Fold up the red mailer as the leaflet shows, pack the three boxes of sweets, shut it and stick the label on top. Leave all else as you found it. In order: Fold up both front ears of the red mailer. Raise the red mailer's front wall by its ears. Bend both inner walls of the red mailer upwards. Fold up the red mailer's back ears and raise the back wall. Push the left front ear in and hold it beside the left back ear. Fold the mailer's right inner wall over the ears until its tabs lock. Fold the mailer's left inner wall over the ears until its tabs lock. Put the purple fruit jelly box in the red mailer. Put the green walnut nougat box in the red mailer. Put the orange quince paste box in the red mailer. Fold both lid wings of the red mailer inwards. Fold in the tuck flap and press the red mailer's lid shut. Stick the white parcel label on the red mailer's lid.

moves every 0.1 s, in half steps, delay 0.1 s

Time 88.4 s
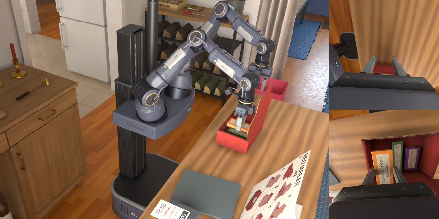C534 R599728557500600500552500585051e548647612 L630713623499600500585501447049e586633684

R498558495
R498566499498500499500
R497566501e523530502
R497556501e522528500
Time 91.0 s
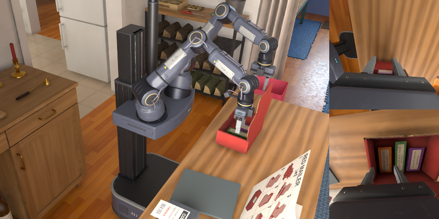C534 R597724554500600499542501591056e545642610 L632708618499600500585501447046e588634680

R459450465502436501485e463458462 L509472469501500498492
R457454461502432501500e460460458 L510468467
R458454459500432500495 L512468466
R464458460500432500500 L512474466
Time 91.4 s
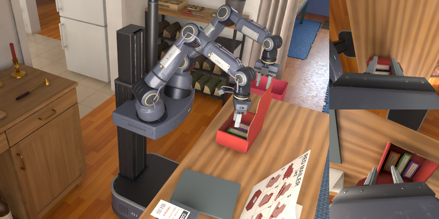C534 R589713546500600500496500600036e536633601 L634702611500600501585501447038e590636674

R473458460499432502500 L512480466
R486458455499432502500e483486454 L513486464
R500460455500432500500e494494453 L512492466498500499497
R512466457500432500500e502500450 L510496469
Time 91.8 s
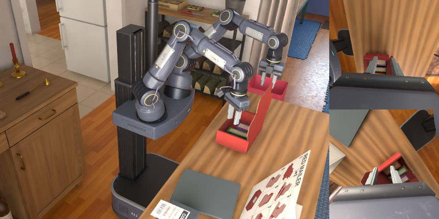C534 R584704537500600500448500586036e531629591 L638698603500600501585501447038e593639667

R522468460500434500500e511508450 L509498473
R539476466500448500500e527520458 L509500478
R553484474500464500500e542530465 L508502479
R559494489500482500500 L507502481
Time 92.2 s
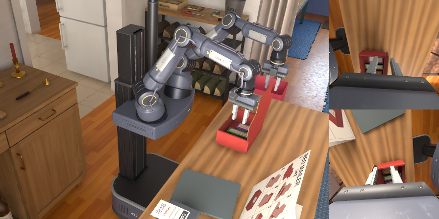C534 R591698529499600500417499556036e536632581 L640698597500600500585500447035e595642661

R552500499 L504500487
R531502504 L501498494
hold
hold
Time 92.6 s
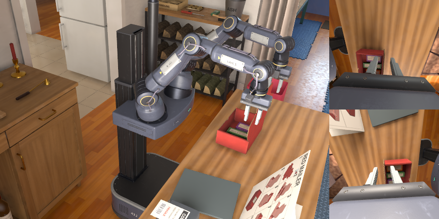C534 R601699528499600500415499552036e541637579 L641699595500600500585500447035e596643659

hold
R499524502500504500489 L498524499501496503489
R498548504502506501480 L498548499503496504480
R498558504 L497556501
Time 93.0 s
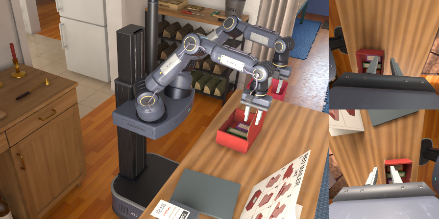C534 R600702529499600500416499554036e542637579 L641702595499600501586501449035e597644659

R498550504500502500464 L497550501500498500470
R496530503 L497530501
L497510501
hold
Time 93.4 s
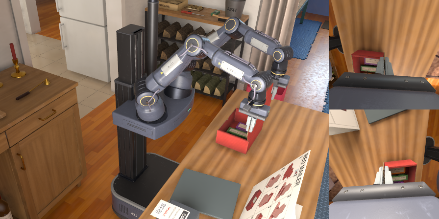C534 R600710529499600501416499555002e543638580 L641710595499600501586502450002e598645659

R498500499500504500500e506506505 L497508501500498500500
R494500504500514500500 L492508503502484501500
R489500508500530500500 L486508506502468501500
R483500516500550500500 L476508508500448500500
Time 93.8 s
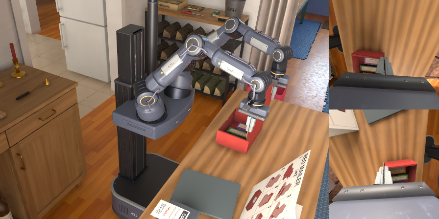C534 R600710529499600501420498560002e543638581 L640710595498600501590502456002e597644659

R480500523500568500500 L470508507502430501500
R481500529500578500500e500498545 L464508505502420501500
R483500534500584500500e505502549 L462508499502416501500
R489500537499586502500e504506551 L461506494502414501500
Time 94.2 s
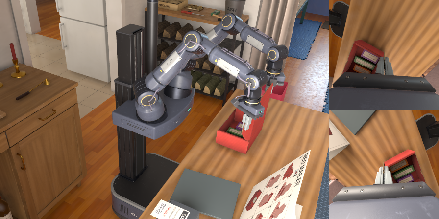C534 R596710534499600501459499591002e542637590 L634710596499600500600501505002e592639661

R492500539499586502500e508508548 L461508488503414499500
R497502538498582499500e506508552 L463508484501418498500
R497504538496576494500e500508555 L463510484495424496500
R498508537495568487500e489504559 L465514485492432489500
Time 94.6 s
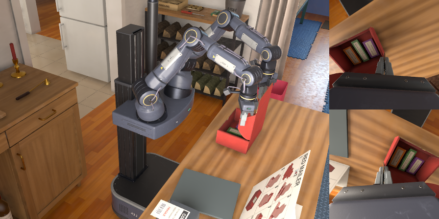C534 R595710542501600499520500598002e542638601 L627710594501600499578500562002e586634660

R495512533494558481500e480500564 L468518489487442485500
R490518531491542473500e465492567 L469524496481458480500
R484524528485528466500e448486570 L470528503476470471500
R480530523482514460500e436480562 L471534510476484464500
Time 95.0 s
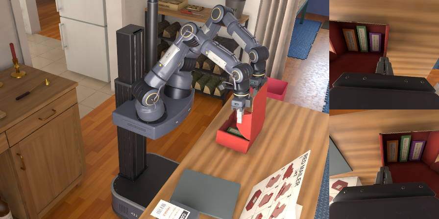C534 R593713548518598489555499584002e534636616 L620713592517598490550501587002e576628665

R478534518478504458500 L476538513475494459500
R480536514475498459500 L478540514477500460500
R481534511476496464500 L481538511479504461500
R483526507482496473500 L485528508485504471500
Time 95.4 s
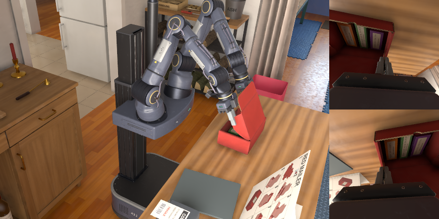C534 R590721551546584472557497582002e519629619 L616720595545585472547503588002e564622668

R485522504489496486500 L489518504492502480500
R489520504492496489500 L492514503494502486500
R492510503495498491500 L493510501496502489500e475498474
R495502502 Le486500484
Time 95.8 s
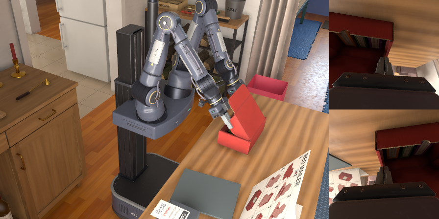C534 R588724552557574464555498583002e509620592 L614724596556575465550503587002e558621662

hold
hold
L499500502500500500514
hold
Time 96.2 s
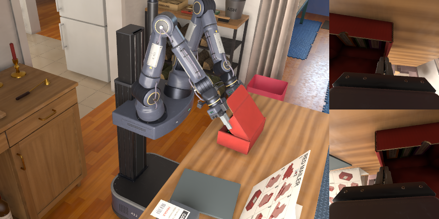C534 R587725552557574464555498584002e508620592 L614724596557574465550503586002e557621662

hold
hold
hold
hold
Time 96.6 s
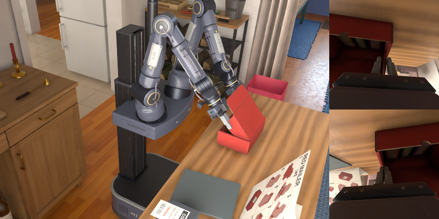C534 R587725552557574465555498584002e508620592 L614725596557575465550503586016e557621662

L498498499500498500505
L486492511
L466484528500500500507
L464474538504510500500
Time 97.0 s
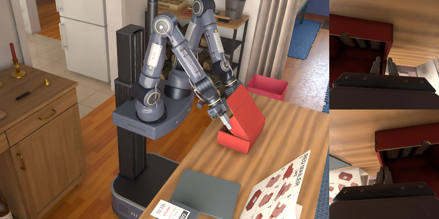C534 R587725552557574465555498584002e508620592 L611723598557575465550503587028e556620666

L474466539514526503506
L492464534521536503500e519502594
L503466526522540504500e525508581
L510470520522542504506e521510562
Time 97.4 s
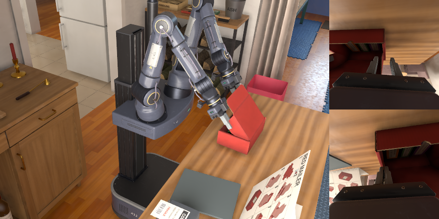C534 R587725552557574465555498584002e508620592 L608716605547580463568494573034e558620684

L513468520523544502500e517510548
L514466520525548503500e512510539
L514464522527550504506e508508524
L514460522529554505500
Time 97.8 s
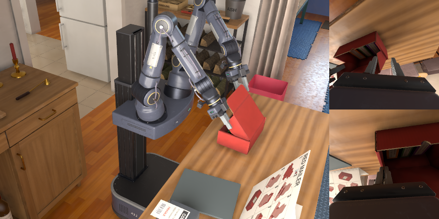C534 R587725552557574465555498584002e508620592 L612709610532588465589486544046e561622693

L512458517529558505506
L512460508530558506500
L511458496530558506506
L508458484530558506500
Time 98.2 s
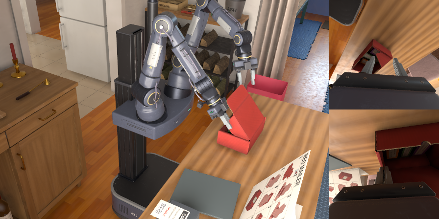C534 R587725552557574465555498584002e508620592 L614700611514596475599485500058e566623690

L505460476531556504505
L501462467531558504500
L494468457527550504503
L484472437519538503500
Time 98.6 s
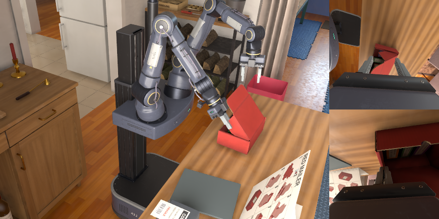C534 R587725552557574465555498584002e508620592 L615692604504600493591494458066e575626676

L471482419511522501500
L456492403504510500500
L451500400
L451506405
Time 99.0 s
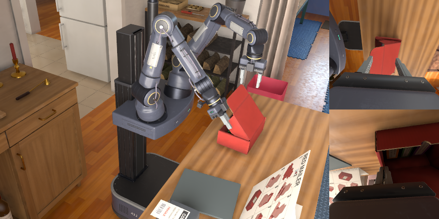C534 R587725552557574465555498584002e508620593 L607690585503600498586497449066e578630659

L462518428500500500500
L479534461
R499500502500500500514 L491536487
L498520499
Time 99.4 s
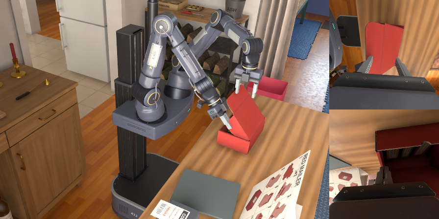C534 R587725552557574464555498584002e508620593 L602696574503600499586497448066e579633650

hold
hold
hold
hold
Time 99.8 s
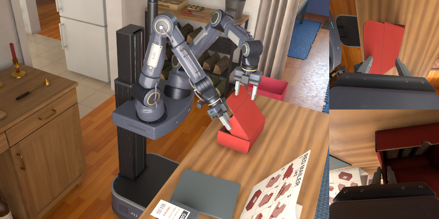C534 R587725552557574465554498584016e508620592 L602696574502600499586497448066e579634650

R491502505
R476508513
R466514519502500501523
R472516517
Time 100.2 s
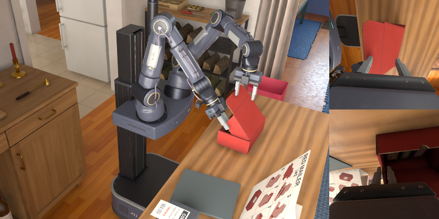C534 R584726554557574465554497584016e505620588 L602696574502600499586497448066e579634650

R479514507500500500540
R480506486501498503540
R481500471500498504540
R481498466500498504540
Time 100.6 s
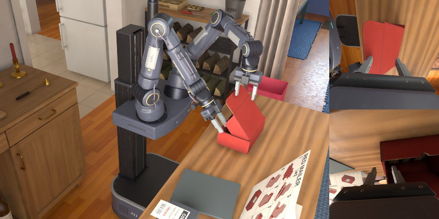C534 R579728552557575466554498584056e503619583 L602696574503600499586497449066e579633650

R479498465502498505540
R479498465502498505540
R481498466500498504540
R481498466500498504500
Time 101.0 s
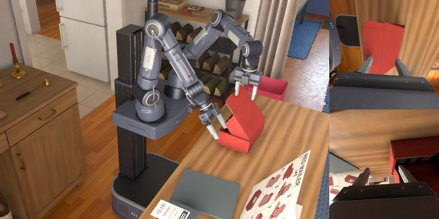C534 R575728545554577468552499585099e500619581 L602696574503600498586497449066e579633650

R485502471
R497508483501500503500
R504512491
R507516499
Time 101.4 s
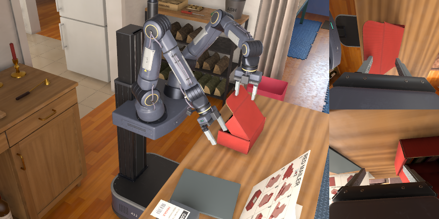C534 R574730540553579468552500586110e501620578 L602696574503600498586497448066e579633650

R505514498498500499500
hold
hold
hold
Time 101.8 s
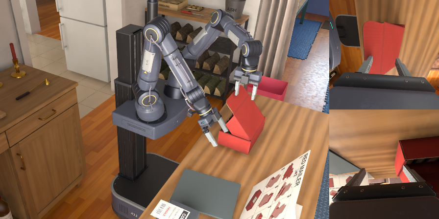C534 R575730540554578469551498586110e501620573 L602696574503600498586497448066e579633650

L485514508
L472530515
L470540512
L475544506
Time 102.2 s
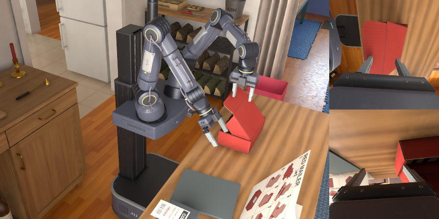C534 R575730540554578469551498586109e501621572 L599701576503600499586497449066e578632652

L484546497501500503500
L494546490
L504544487501498503500
L513542486503498504500
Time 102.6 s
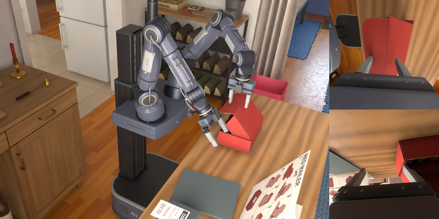C534 R575730540554578469551498586109e501621572 L597710575501600500586499449066e580634649

L519536485502500505500
L522530486501500507500
L523524485502500505500
L522518486501500503489
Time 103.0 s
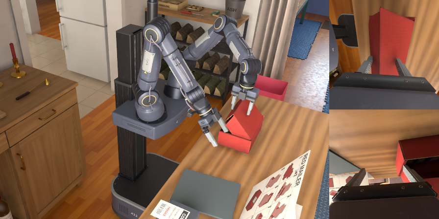C534 R575730540554578469551498586110e501621572 L602716572496600503586505449067e584640644

L510510494
R497506501 L499502502498498499500
R497500501 L498500504
R496492498
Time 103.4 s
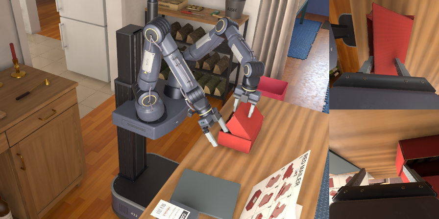C534 R575730540554578469552498586110e501620573 L603718571495600503586506449057e585641643

R486490482
R476486464 L498502504
R470476461 L493510505495502491500
R468466471500500500497 L490516506490502484500
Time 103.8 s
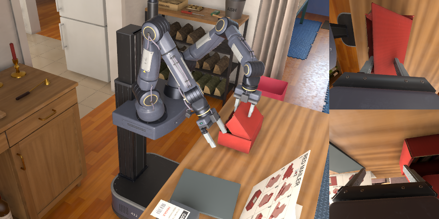C534 R571728533553578468552500586110e498619576 L602718571498600501586503449057e584639644

R460456467497496501500e466492537 L487522509488500479500
R447454449494492504500e453494519 L485526513490500480500
R432460429488484507488 L480530514490500480511
R424478414477472511500 L476532517491500482500
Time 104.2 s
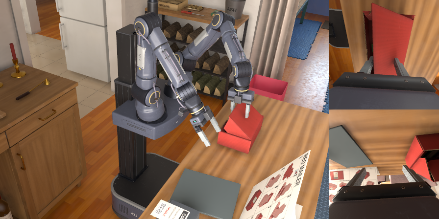C534 R561718523554578469545505589095e488618580 L599723573513599492585484450058e579634649

R418494404469460514489 L479530516493500488518
R419502402467458517500 L488522510499500497500
R419504402467458517489 L496516505503500504505
R419504402465458516500 L496514505
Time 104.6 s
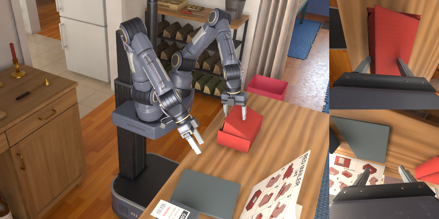C534 R544718502555577468514529595073e476621568 L596727575518598489584479450080e577632649

R420502401465456516489 L496512505505502507500
R418502400465456516500e449532441 L498512504509502513500
R418500400465456516488 L498512504512500517500
R414498398463454517500 L498514504511500519500
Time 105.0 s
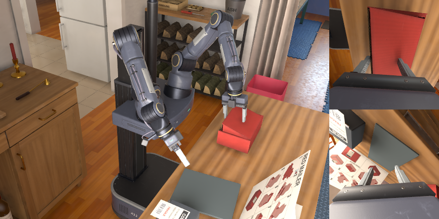C534 R528719481557576467480551584050e467628557 L596729575511599494585488449079e579635648

R418500400465454516489 L497514505511500519500
R424502405465456516500 L498514504508500515500
R429502409468458515492e432572447 L501512503506500510500
R434500421471464513500e436576453
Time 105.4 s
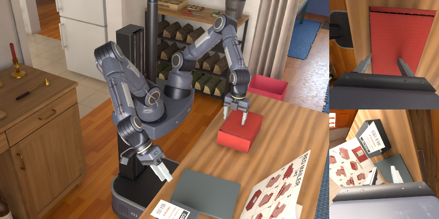C534 R510720459559574468448565556031e451642544 L596732575500600500586499449079e583638645

R444500433477470511495e452568461 L501492503
R455500447480476510500e469556467 L501466503
R470498465486484506500e480540477 L506440510500500500497
R485498486 L518426527
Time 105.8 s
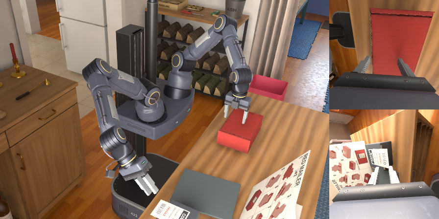C534 R500721447559574469435567536026e443654537 L596725576500600500586500449080e582637647

R498496499497498501500 L535436551500500500491
L557458575
L571480592500500500493
L570490594
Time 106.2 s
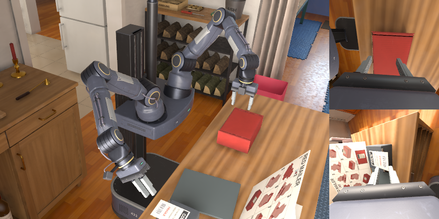C534 R500720447559574469434567534026e443654537 L607716590500600500586500449064e583632661

L571490595500500500494
L571490592
L566492588500500500495
L559492580
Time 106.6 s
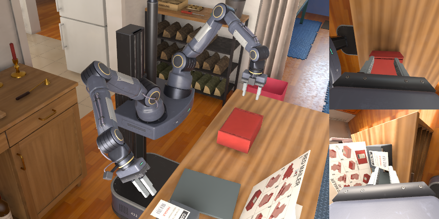C534 R500720447559574469434567534026e443654537 L622714609500600500586500449053e583631673

L550494567502500501497
L541494553
L525496535
L512498517
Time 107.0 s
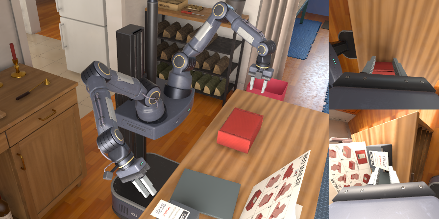C534 R500720447559574469434567534026e443655537 L631713620499600500586501448050e584631678

hold
hold
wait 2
R500498504 L498498504
hold
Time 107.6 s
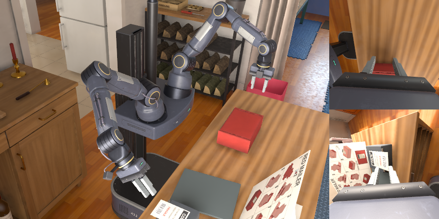C534 R500720447559574469434567535026e443654537 L632713621499600501586501449050e584631678

R500496504
hold
hold
hold
R504522497
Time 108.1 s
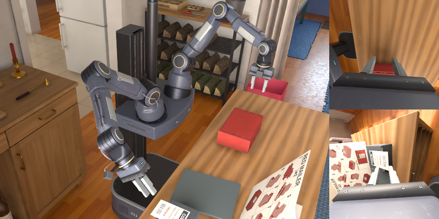C534 R500720447559574469434567535026e443654537 L631713621499600501586501449050e584631679

R510546494e486540478
R518554486
R523546485500502500500
R530526484
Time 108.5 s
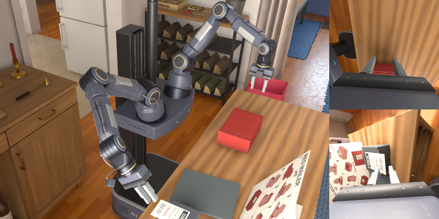C534 R503730444560574469435567535026e442662532 L631713621499600501586501449050e584631679

R531506486
R520488492
R505478498500500500486
R502478501
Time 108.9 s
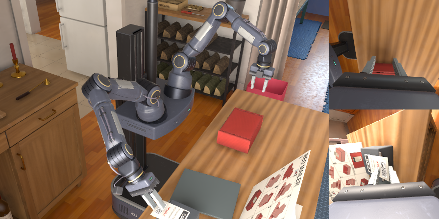C534 R509731441559574469435567535026e445663529 L632713621499600501586501449050e584631679

R502486501
R504490502
R502490501
R502492501
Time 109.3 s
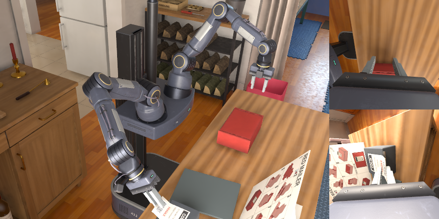C534 R509728441559574469435567535012e445662529 L631713621499600501586501449050e584631679

hold
hold
R499498502500500500488
hold
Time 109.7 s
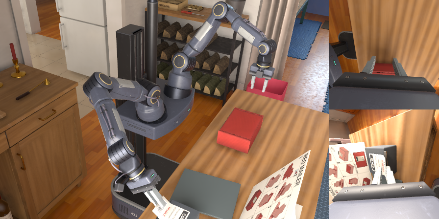C534 R509728441559574469435567535012e446662529 L631713621499600501586501449050e584631679

hold
hold
hold
R498498504
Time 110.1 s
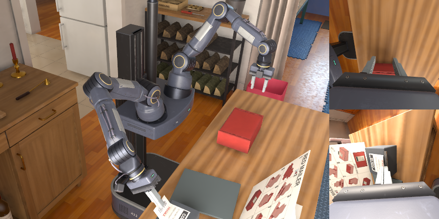C534 R510728441559574469435567535000e446662529 L631713621499600501586501449050e584631679

hold
hold
R507474499
R514450494
R520432492
